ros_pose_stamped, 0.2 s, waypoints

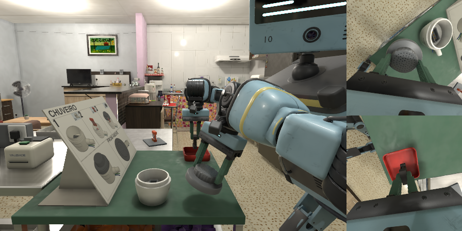R 380 -278 95, -1 -1 -100, 98 -17 0, 15. L 448 60 100, 32 -11 -94, 47 -84 26, 67. Base. Camera 636 539 341, -19 -97 -18, -98 19 0
right_pose: {position: {x: 0.3802, y: -0.2782, z: 0.0955}, orientation: {x: 0.766, y: 0.643, z: -0.004, w: 0.001}}
right_gripper: {position: 0.0150}
left_pose: {position: {x: 0.4476, y: 0.0601, z: 0.0999}, orientation: {x: 0.949, y: 0.264, z: 0.142, w: 0.097}}
left_gripper: {position: 0.0672}
base: {forward: 0.0000, left: 0.0000, turn_left: 0.000}

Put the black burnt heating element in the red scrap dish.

right_pose: {position: {x: 0.3754, y: -0.2768, z: 0.0735}, orientation: {x: 0.766, y: 0.643, z: -0.004, w: 0.001}}
right_gripper: {position: 0.0003}
left_pose: {position: {x: 0.4476, y: 0.0604, z: 0.0999}, orientation: {x: 0.949, y: 0.264, z: 0.142, w: 0.097}}
left_gripper: {position: 0.0575}
